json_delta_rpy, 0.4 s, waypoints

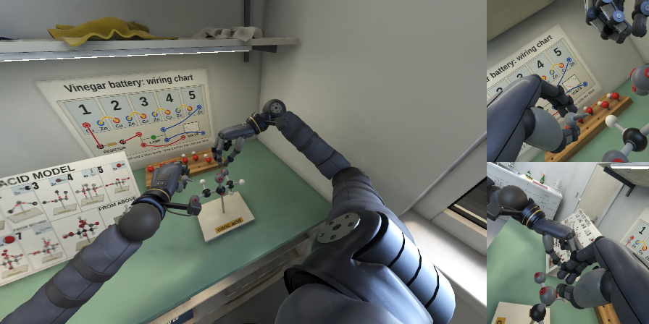R 454 -279 269, 0 48 -88, 49 77 41, 4, tips 15 37 125, 24 56 125, 6 56 125, -10 40 66, -22 39 59. L 533 -171 206, 48 -44 -76, -60 47 -65, 17, tips 15 -32 124, 24 -62 125, 7 -65 124, -10 -41 59, -21 -40 54. Base. Head -42 38. Camera 114 -58 584, 58 -52 -62, -67 -74 0

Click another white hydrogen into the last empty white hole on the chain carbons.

{"right": {"position": {"x": -0.5, "y": 4.4, "z": -20.8}, "rotation": {"roll": -6.1, "pitch": -2.1, "yaw": 1.4}, "thumb": {"thumb_x": 0.1, "thumb_y": 0.0, "thumb_z": 0.0}, "index": {"index_x": 0.5, "index_y": -0.3, "index_z": 0.5}, "middle": {"middle_x": 0.0, "middle_y": -0.4, "middle_z": 0.0}, "ring": {"ring_x": -0.1, "ring_y": 0.2, "ring_z": -0.3}, "little": {"little_x": 0.2, "little_y": -0.3, "little_z": -0.8}}, "left": {"position": {"x": 16.9, "y": 1.4, "z": -66.3}, "rotation": {"roll": -5.0, "pitch": 27.6, "yaw": -6.5}, "grip": 0.02, "thumb": {"thumb_x": 1.0, "thumb_y": -4.0, "thumb_z": 0.0}, "index": {"index_x": -1.0, "index_y": 5.0, "index_z": -1.0}, "ring": {"ring_x": -0.2, "ring_y": -0.1, "ring_z": 0.3}, "little": {"little_x": -0.1, "little_y": -0.6, "little_z": -0.4}}, "head": {"pan": 0.1, "tilt": 0.0}}
